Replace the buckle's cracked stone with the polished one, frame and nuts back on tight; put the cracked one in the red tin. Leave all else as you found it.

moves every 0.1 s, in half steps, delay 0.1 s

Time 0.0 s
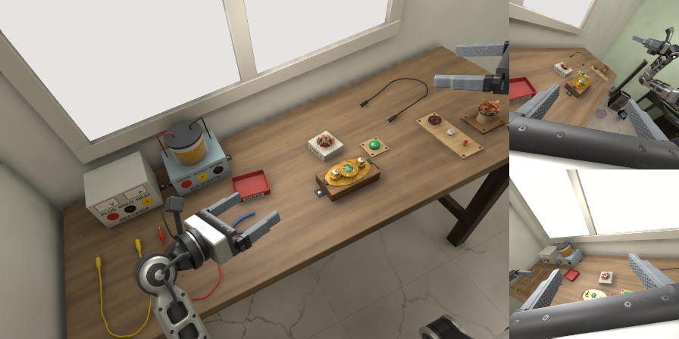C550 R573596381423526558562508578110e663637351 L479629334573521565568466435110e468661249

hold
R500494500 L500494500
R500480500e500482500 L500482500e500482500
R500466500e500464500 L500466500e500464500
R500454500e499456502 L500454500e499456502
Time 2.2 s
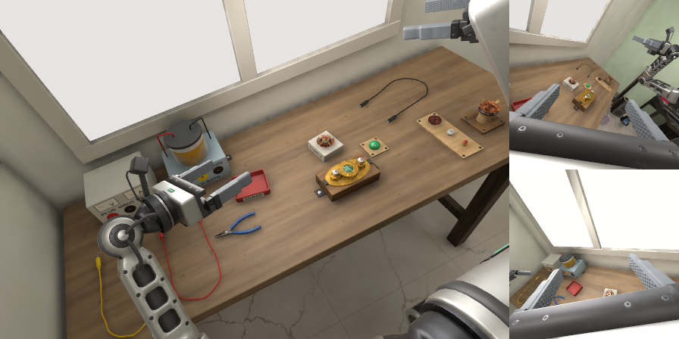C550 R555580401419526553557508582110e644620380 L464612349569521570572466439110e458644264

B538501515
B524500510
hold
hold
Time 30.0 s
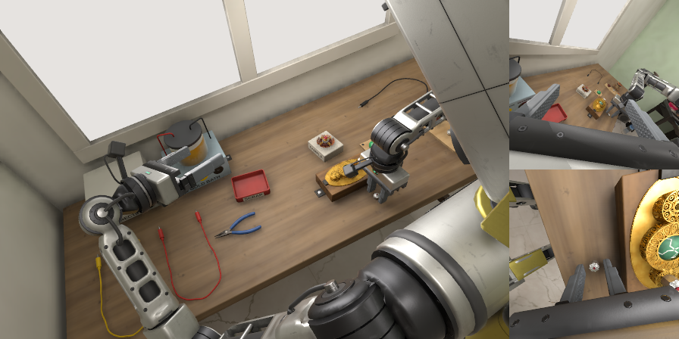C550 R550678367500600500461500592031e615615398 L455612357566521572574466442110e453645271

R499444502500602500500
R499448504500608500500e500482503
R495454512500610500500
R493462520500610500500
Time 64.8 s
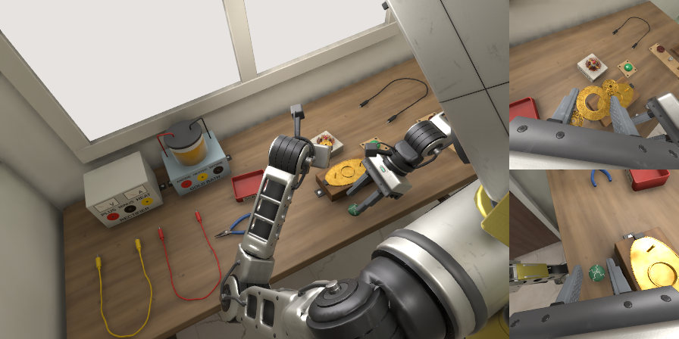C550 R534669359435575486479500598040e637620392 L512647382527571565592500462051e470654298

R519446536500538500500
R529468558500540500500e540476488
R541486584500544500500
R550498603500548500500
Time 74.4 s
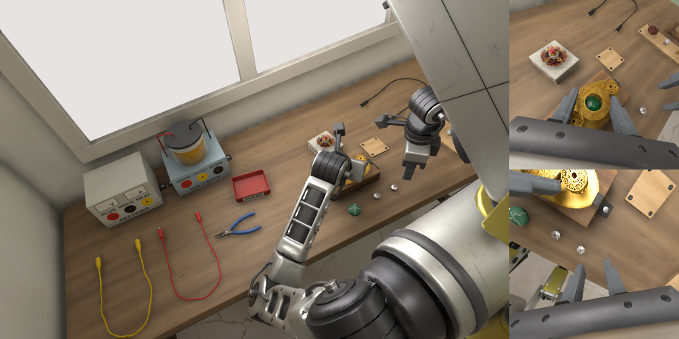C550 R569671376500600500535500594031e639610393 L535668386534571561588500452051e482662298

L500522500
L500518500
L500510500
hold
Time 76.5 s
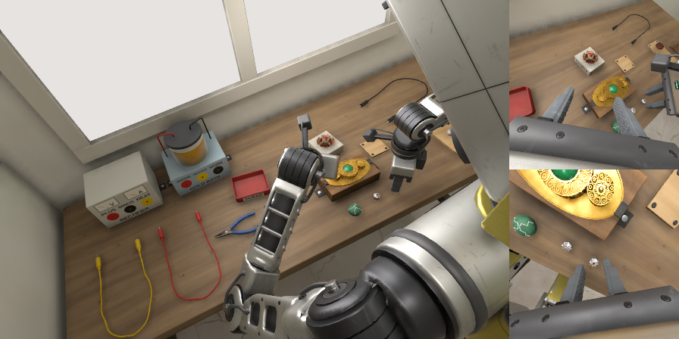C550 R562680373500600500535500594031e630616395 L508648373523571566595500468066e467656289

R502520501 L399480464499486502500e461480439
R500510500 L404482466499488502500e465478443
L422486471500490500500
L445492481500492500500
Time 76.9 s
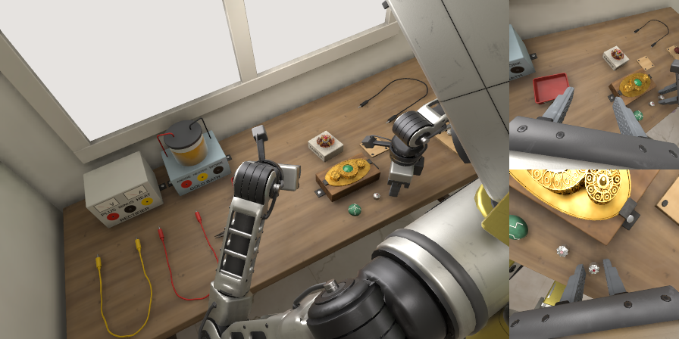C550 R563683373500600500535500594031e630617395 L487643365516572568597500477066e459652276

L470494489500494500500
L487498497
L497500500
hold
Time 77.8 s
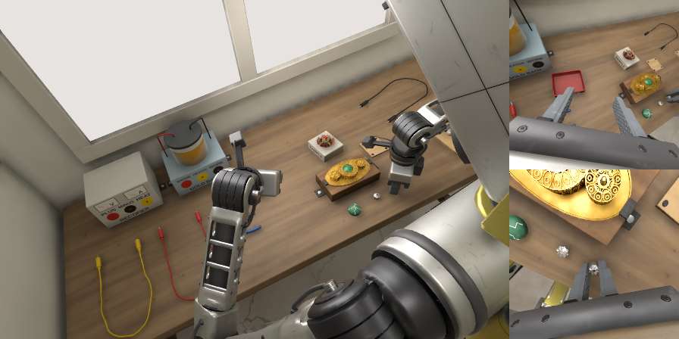C550 R563683373500600500535500594015e630617395 L481642363514571569598500480066e458651273

R500488500500490500500
R500470500500472500500
R500456500500446500500
R500452500500416500500e501462508
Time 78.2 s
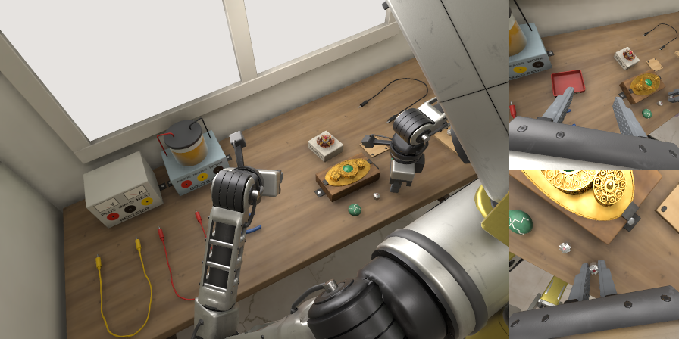C550 R563679373500600500520500598015e631614395 L481642363514571569598500480066e458651273

R500452500500400500500
R500452500500394500500
R496456505500392500500
R491464508498394499500
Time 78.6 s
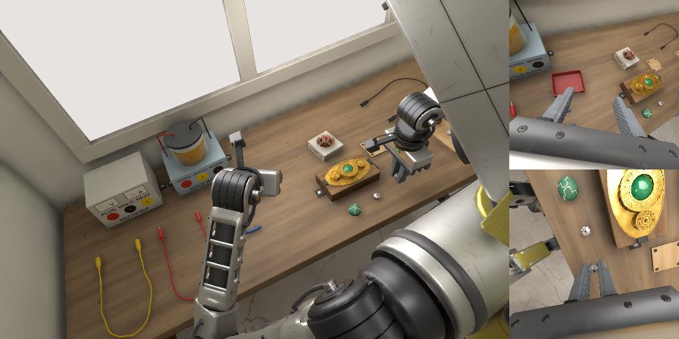C550 R562668373499600500447499585015e631607397 L481642363514571569598500480066e458651274

R485472511500394497500
R478478516500392500500e481476507
R472484520500392500500
R468492525500394500500
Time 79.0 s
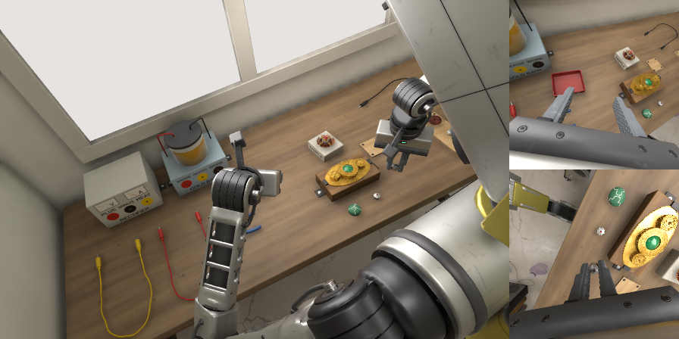C550 R559662376500600500402500520015e626602398 L481642363514571569598500480066e458651273

R465498528500394500500
R461498529502392501500
R461498529502392501500
R461500529500394500500
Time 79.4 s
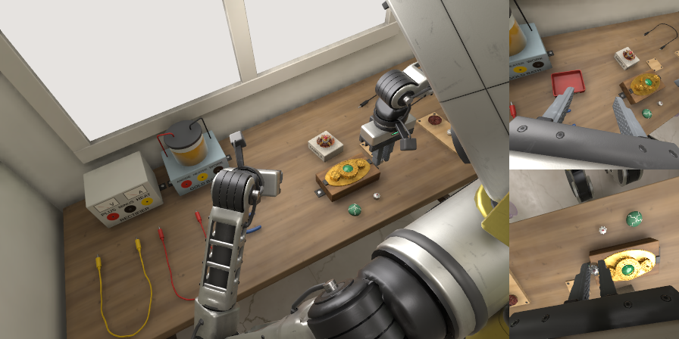C550 R550661382500600500418500442015e619602400 L481642363514571569598500480066e458651273

R465504528500404500500
R473510522500422500500
R484518512500448500500
R493526505502476501500e494504500
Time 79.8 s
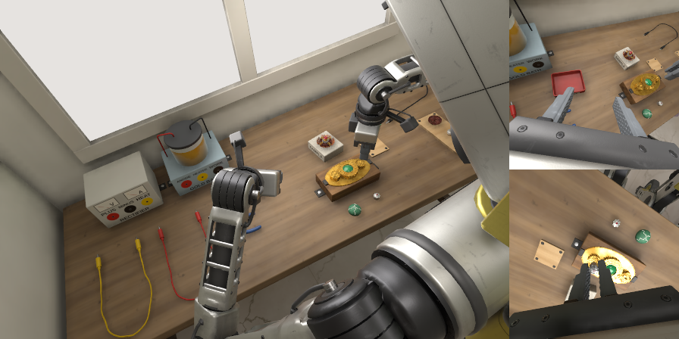C550 R544663387500600500471500404015e614603400 L481642363514571569598500480066e458651273

R499524502
R500512500500500500500
hold
R500500500
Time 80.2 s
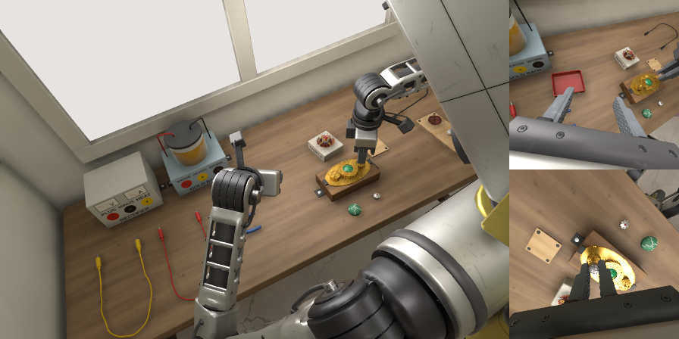C550 R543667388500600500476500403015e614603400 L481642363514571569598500480066e458651273

hold
R500502500
R500508500
R500514500
R500514500
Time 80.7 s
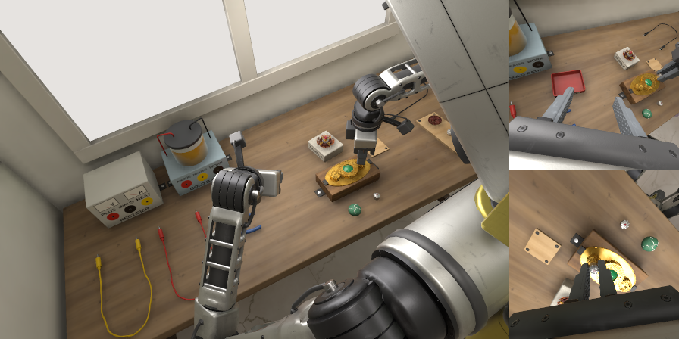C550 R543669388500600500476500403015e614604400 L481642363514571569598500480066e458651273

R500510500
hold
hold
R500504500500550500500
R500504500500600500500
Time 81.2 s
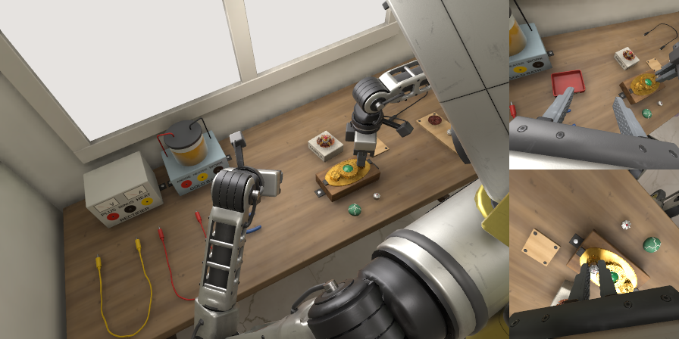C550 R543669388500600500476500403015e614605400 L481642363514571569598500480066e458651273

R500504500500616500500
R500504500500618500500
R500504500500620500500
R500504500500620500500
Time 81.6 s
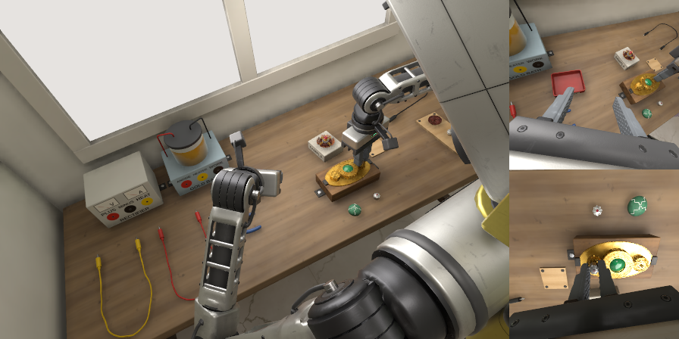C550 R543669388500600500408500460015e614607400 L481642363514571569598500480066e458651273

R500504500500618500500e503504500
R500502500500618500500
R500502500500620500500
R500502500500620500500
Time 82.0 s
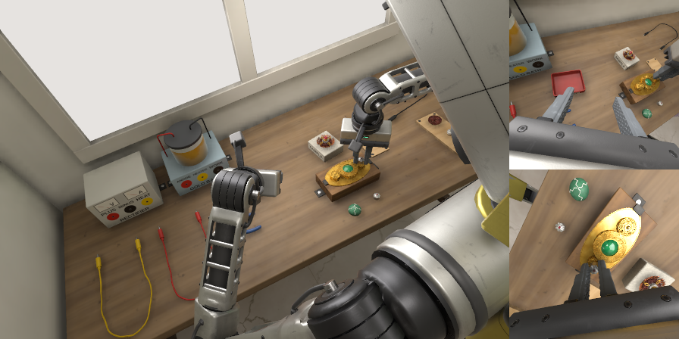C550 R543670388500600500412500547015e614609400 L481642363514571569598500480066e458651273

R500502500500618500500
R502502501500618500500
R502502501500618500500
R502502501500618500500e501506498
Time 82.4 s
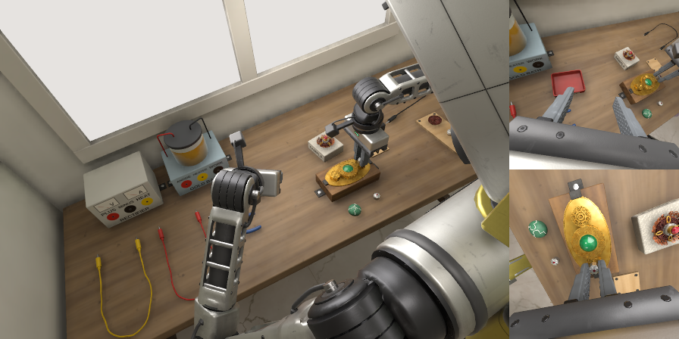C550 R543670388500600500482500598015e614611399 L481642363514571569598500480066e458651273

R500502500500618500500
R500502500500618500500
R500502500500618500500
R500502500500618500500
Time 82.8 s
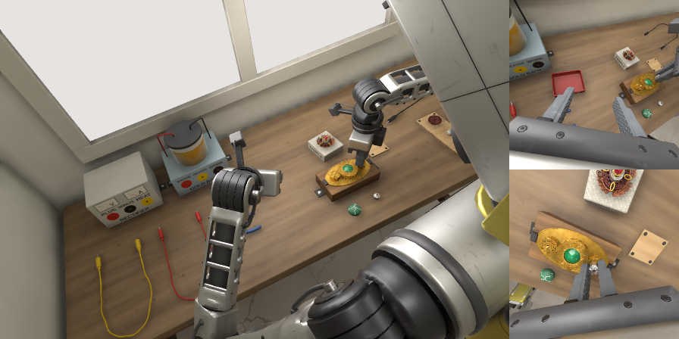C550 R543670388500600500566500575015e614613399 L481642363514571569598500480066e458651273

R500502500500618500500
R500502500500618500500e501508498
R500502500500618500500
R500502500500618500500
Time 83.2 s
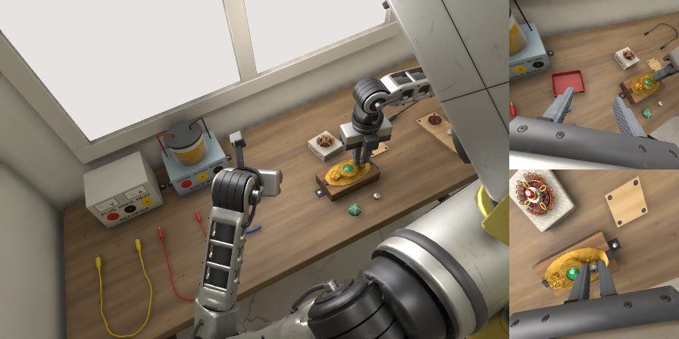C550 R543670388500600500600500495015e614615398 L481642363514571569598500480066e458651273

R500502500500618500500
R500502500500608500510
R500502500500568500500
hold
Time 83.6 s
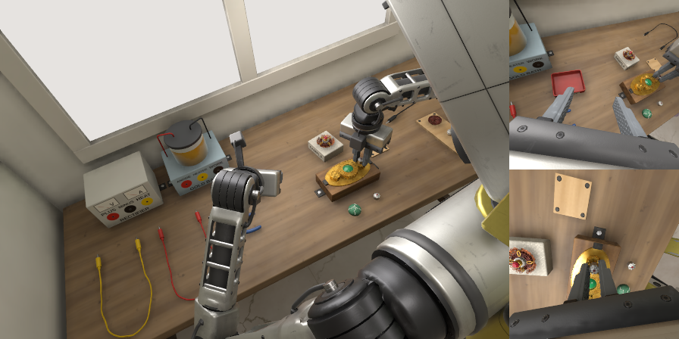C550 R543670388500600500569500428025e614618398 L481642363514571569598500480066e458651273

hold
hold
hold
R500500500500450500500
R500498500500400500500
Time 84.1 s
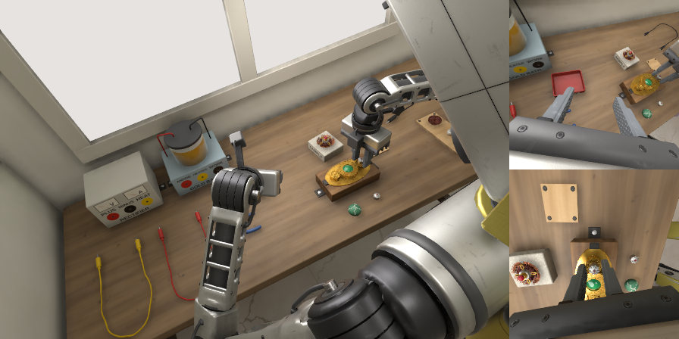C550 R543670388500600500566500424025e614618398 L481642363514571569598500480066e458651273

R500498500500384500500e500478506
R500498500500384500500
R499498502500384500500
R500498500500382500500
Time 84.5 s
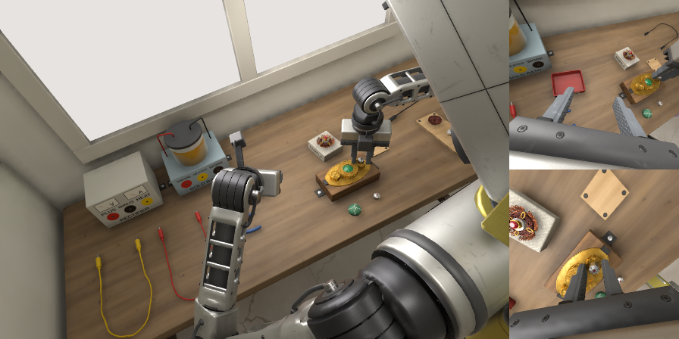C550 R543670388500600500600500491025e614615398 L481642363514571569598500480066e458651273

R500500500500382500500
R500500500500382500500
R500500500500382500500
R500500500500382500500
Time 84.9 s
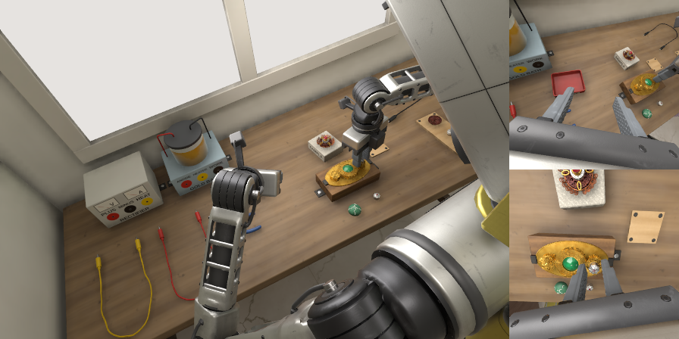C550 R543669388500600500561500579025e614612399 L481642363514571569598500480066e458651273

R500500500500384500500
R500500500500384500500
R500500500500382500500e500484503
R500500500500382500500
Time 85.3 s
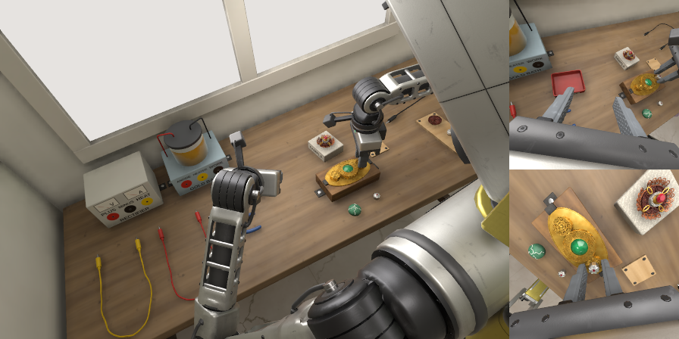C550 R543669388500600500476500597025e614610399 L481642363514571569598500480066e458651274

R500500500500382500500
R500500500500382500500
R500500500500384500500
R500500500500384500500
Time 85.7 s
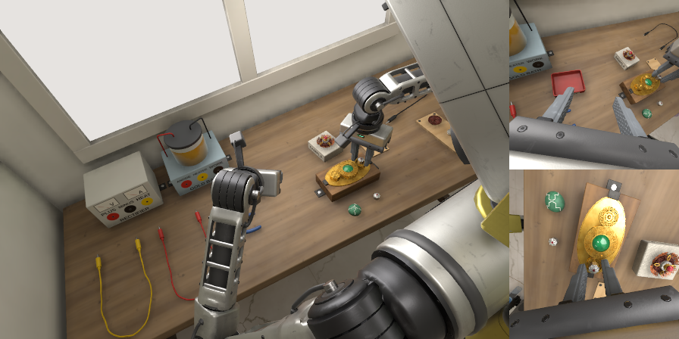C550 R543669388500600500409500542025e614608400 L481642363514571569598500480066e458651274

R500500500500382500500
R500500500500382500500
R500500500500382500500
R500500500501390498475e496486502
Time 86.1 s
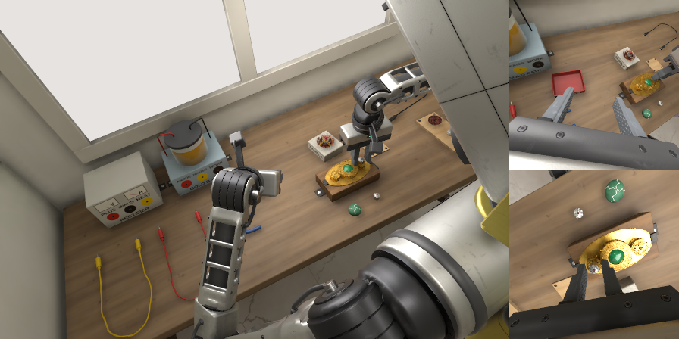C550 R543669388499600500411499455025e614607400 L481642363514571569598500480066e458651274

R502500501501432498500
hold
hold
R500500500500508500500
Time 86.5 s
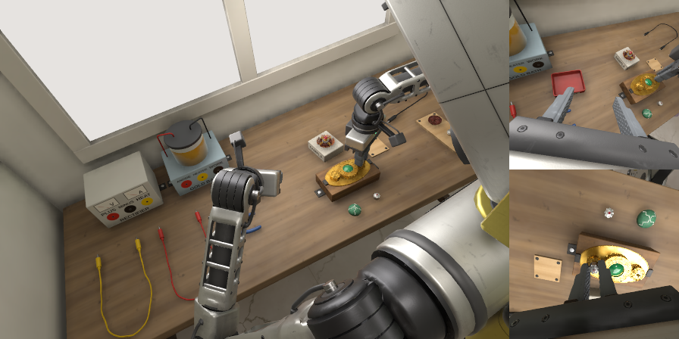C550 R543669388500600500436500423015e614606400 L481642363514571569598500480066e458651274

R500498500500550500500
R500496500500594500500
R500496500499614502500
R500494500499616502500
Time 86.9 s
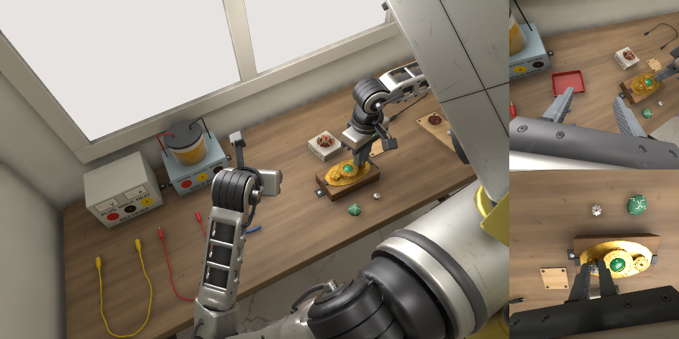C550 R543669388500600500408500461015e614607400 L481642363514571569598500480066e458651274

R500494500500618500500
R500492500500618500500
R500492500500618500500e500498500
R500492500500618500500
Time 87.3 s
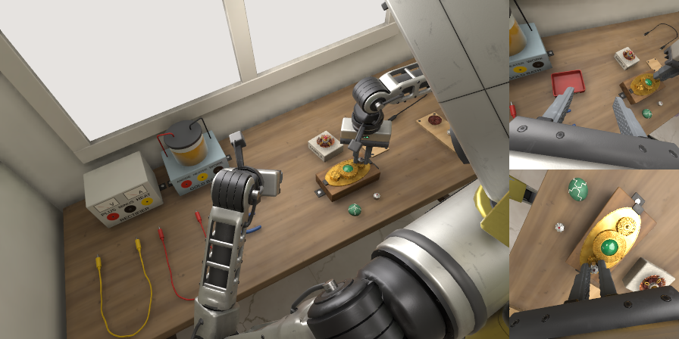C550 R543669388500600500412500548015e614609400 L481642364514571569598500480066e458651274

R500492500500616500500
R500492500500616500500
R500492500500618500500
R500492500500618500500
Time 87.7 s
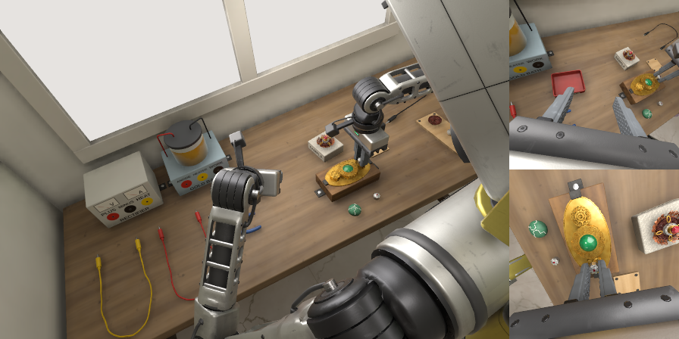C550 R543669388500600500482500598015e614611399 L481642364514571569598500480066e458651273

R500492500500618500500
R500492500500618500500e500500500
R500492500500618500500
R500492500500618500500
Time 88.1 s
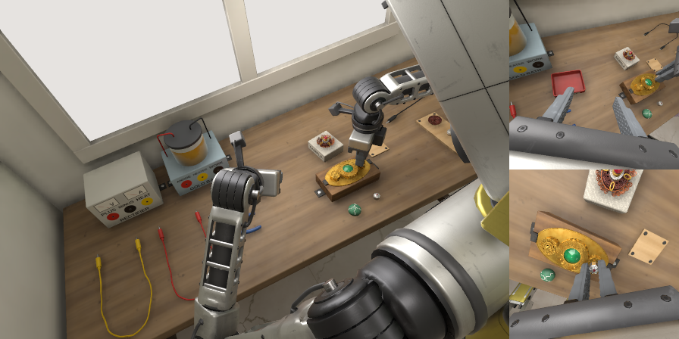C550 R543670388500600500566500575015e615612399 L481642364514571569598500480066e458651273

R500492500500618500500
R500492500501616498500
R500492500501616498500
R500492500500618500500
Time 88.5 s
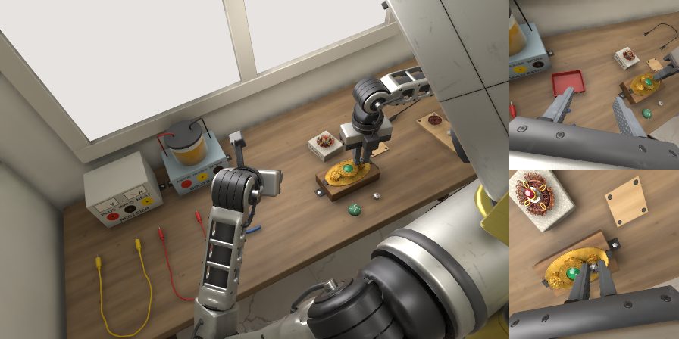C550 R543670388500600500600500496015e614615398 L481642364514571569598500480066e458651273

R500492500500618500500e500502500
R500492500500610500500
R500492500500568500500
R502492501500524500500
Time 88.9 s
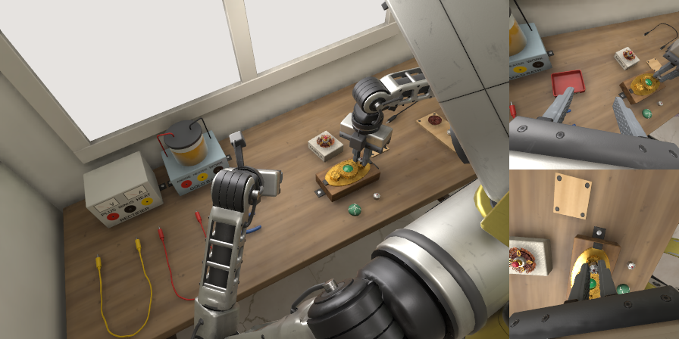C550 R543670388500600500565500424015e614617398 L481642364514571569598500480066e458651274

hold
hold
R500492500500500500510
hold
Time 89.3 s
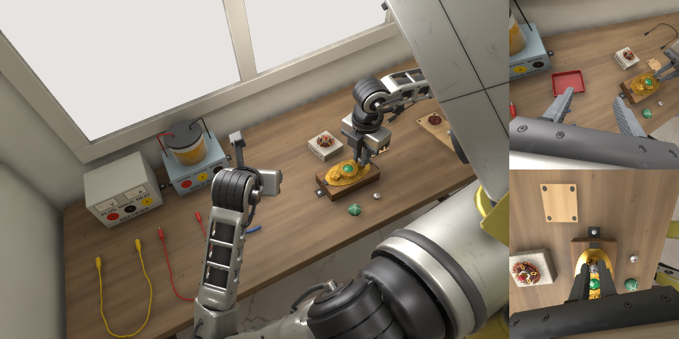C550 R543669388500600500561500421017e615616398 L481642364514571569598500480066e458651274

hold
hold
R501502498500490500500
R501502498500448500500
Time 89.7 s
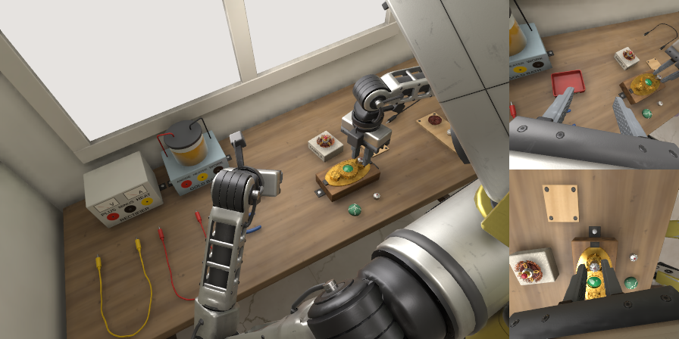C550 R543668388500600500561500421025e615616398 L481642363514571569598500480066e458651273

R502504501501406498500
R500504500500388500500
R500504500500384500500
R500504500500382500500
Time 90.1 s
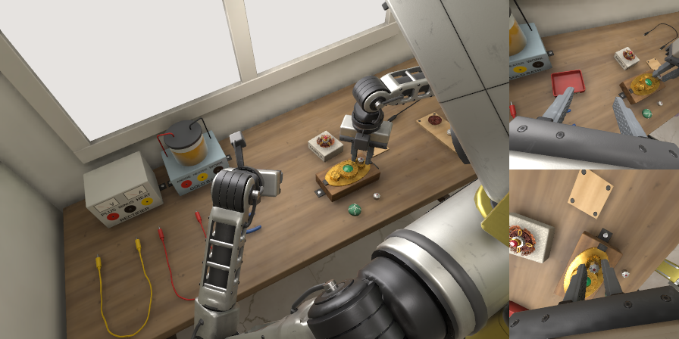C550 R543669388500600500598500479025e615615398 L481642363514571569598500480066e458651274

R500502500500382500500
R500500500500382500500
R500500500500382500500e500484503
R500500500500382500500
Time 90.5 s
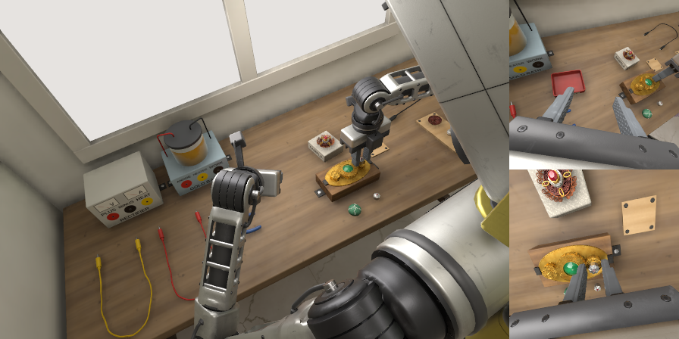C550 R543670388500600500577500564025e614612399 L481642363514571569598500480066e458651273

R500500500500382500500
R500500500500384500500
R500500500500384500500
R500500500500382500500
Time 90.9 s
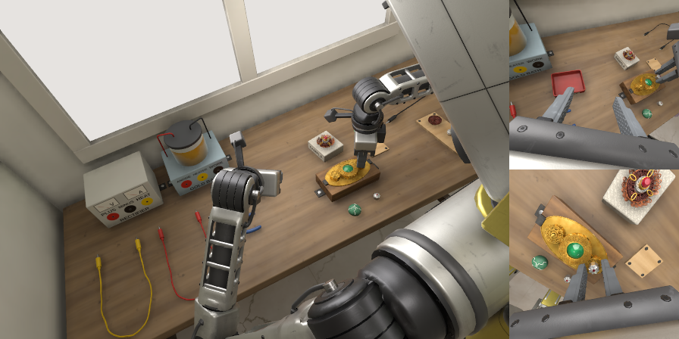C550 R543670388500600500498500600025e614610399 L481642363514571569598500480066e458651273

R500500500500382500500
R500500500500382500500
R500500500500382500500e500482503
R500498500500382500500
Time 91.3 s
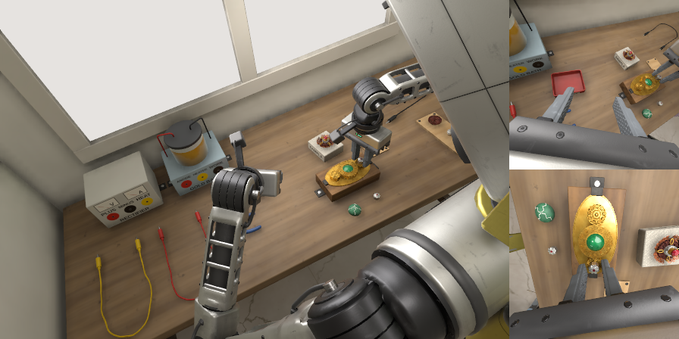C550 R543670388500600500421500561025e614608400 L481642363514571569598500480066e458651273

R500498500500384500500
R500500500500384500500
R500502500500382500500
R500500500500382500500
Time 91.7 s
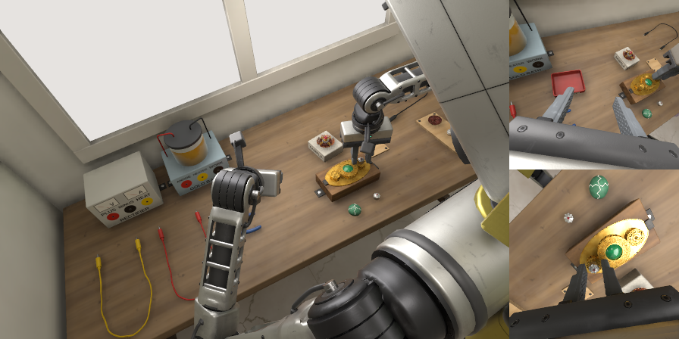C550 R543670388500600500403500476025e614606400 L481642363514571569598500480066e458651274

R500500500500390500475
R500500500500432500500
hold
hold
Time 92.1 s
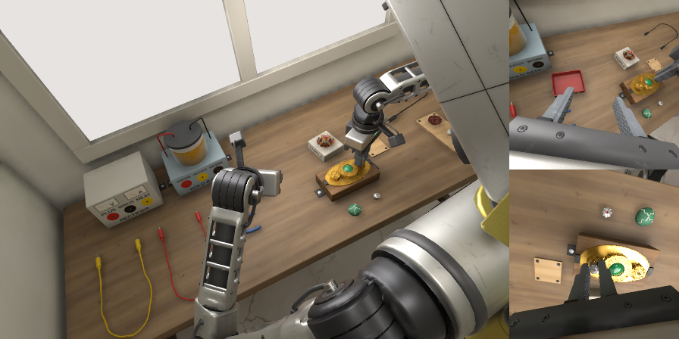C550 R543670388499600500436500423015e614606400 L481642363514571569598500480066e458651274

R500500500501508498500
R500500500501550498500
R500500500500594500500
R500500500500614500500e500500500
